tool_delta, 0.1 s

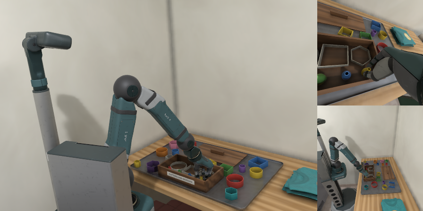R 136 730 1221, -21 96 17, 97 18 18, 4, tips 15 34 124, 16 62 125, 6 45 67. Camera 780, -2 29 96, 100 8 0

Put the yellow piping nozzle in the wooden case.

R500500501500500500498t500501500i500501500m500500500
